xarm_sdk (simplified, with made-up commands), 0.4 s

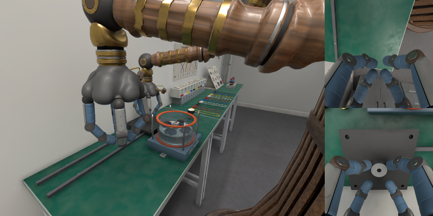R 654 -67 889, 0 0 -100, 70 71 0, 50, tips 0 -35 179, 35 0 179, 0 35 179, -34 0 179. L 421 333 1004, 0 0 -100, -57 -82 0, 23, tips 0 25 175, 17 0 173, 0 -17 174, -17 0 174. Camera 155 545 1205, 51 -79 -34, -84 -55 1
right.set_servo_cartesian([653.6, -66.6, 889.3, 180.0, -0.1, 135.2])
right.set_gripper_position(219)
right.move_thumb(0.0, -35.1, 179.0)
right.move_index(35.0, -0.2, 178.8)
right.move_middle(-0.2, 34.8, 178.8)
right.move_ring(-34.5, 0.2, 178.9)
left.set_servo_cartesian([420.5, 333.2, 1004.0, -180.0, 0.0, -34.7])
left.set_gripper_position(100)
left.move_thumb(0.0, 25.1, 175.3)
left.move_index(17.2, 0.0, 173.4)
left.move_middle(0.2, -17.4, 173.6)
left.move_ring(-17.1, 0.2, 173.5)

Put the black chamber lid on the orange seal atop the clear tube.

right.set_servo_cartesian([654.0, -66.4, 856.6, 179.8, 0.0, 135.2])
right.set_gripper_position(217)
right.move_index(35.2, -0.2, 179.2)
right.move_middle(-0.2, 34.4, 179.1)
right.move_ring(-34.8, 0.2, 179.1)
left.set_servo_cartesian([420.7, 333.2, 1003.9, -180.0, 0.0, -34.7])
left.set_gripper_position(171)
left.move_thumb(0.0, 29.7, 178.3)
left.move_index(28.4, 0.0, 178.4)
left.move_middle(0.2, -28.4, 178.6)
left.move_ring(-29.0, 0.2, 178.6)
